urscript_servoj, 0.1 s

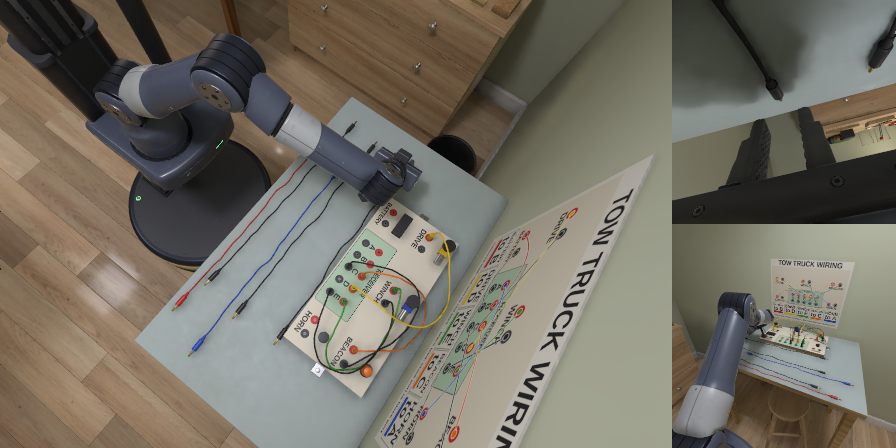R joints -13 59 53 53 67 80, 636 306 47, -3 75 -67, -100 -3 0, 28. Torso joints 384. Base. Camera 708 -176 831, -13 29 -95, 80 59 7
servoj([-0.2348, 1.0357, 0.9227, 0.9171, 1.1735, 1.3997])
rq_move(189)
set_torso([0.384])
set_base([0.000, 0.000, 0.0000])

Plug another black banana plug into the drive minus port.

servoj([-0.2319, 1.0544, 0.9190, 0.9212, 1.1671, 1.3863])
rq_move(224)
set_base([0.000, 0.000, 0.0003])
